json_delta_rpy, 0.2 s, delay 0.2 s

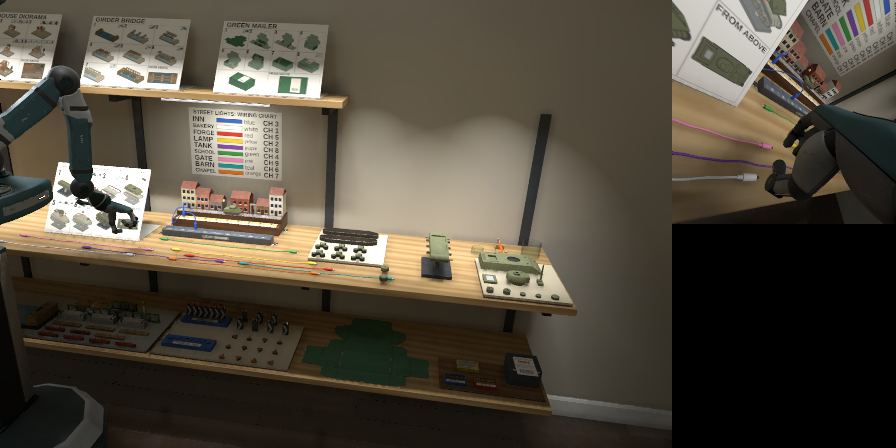R 329 297 94, 18 -1 -98, 54 84 9, 12, tips 17 28 106, 18 66 107, 7 44 74. Base. Camera 1345 -1373 822, -12 93 -35, 99 15 4

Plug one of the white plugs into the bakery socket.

{"arm": {"position": {"x": 1.8, "y": -6.0, "z": -22.7}, "rotation": {"roll": -1.4, "pitch": -0.8, "yaw": 1.0}}}
